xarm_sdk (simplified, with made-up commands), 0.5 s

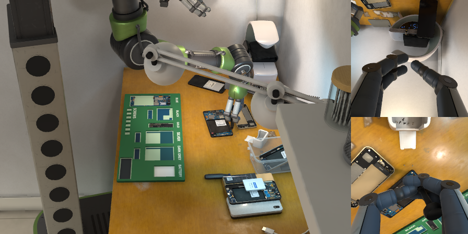R 450 -124 46, -14 -13 -98, -65 -74 19, 0, tips 0 4 125, 12 -1 128, -12 4 128. L 438 165 302, 71 -29 -64, 35 94 -4, 4, tips 0 11 146, 12 -10 147, -12 -10 147. Base. Camera -116 -1398 1054, 23 78 -58, 96 -28 0
right.set_servo_cartesian([449.7, -124.5, 46.3, 169.0, 1.0, -41.4])
right.set_gripper_position(0)
right.move_thumb(0.0, 3.9, 124.8)
right.move_index(11.5, -1.0, 128.3)
right.move_middle(-11.5, 3.7, 127.6)
left.set_servo_cartesian([438.1, 164.9, 302.4, -176.7, 50.3, 161.9])
left.set_gripper_position(28)
left.move_thumb(0.0, 10.9, 145.7)
left.move_index(11.5, -10.3, 146.7)
left.move_middle(-11.5, -10.3, 146.5)
base.move(0.0, 0.0, 0.0)

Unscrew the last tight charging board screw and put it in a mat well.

right.set_servo_cartesian([431.3, -122.2, 44.9, 169.5, 1.4, 34.5])
right.move_thumb(0.0, 18.2, 111.9)
right.move_index(11.5, -15.3, 118.6)
right.move_middle(-11.5, -7.1, 120.6)
left.set_servo_cartesian([438.4, 164.9, 302.4, -176.7, 50.3, 161.9])
left.set_gripper_position(31)
left.move_thumb(0.0, 11.7, 146.2)
left.move_index(11.5, -10.8, 146.6)
left.move_middle(-11.5, -10.4, 146.5)
base.move(-0.1, 0.0, 0.0)
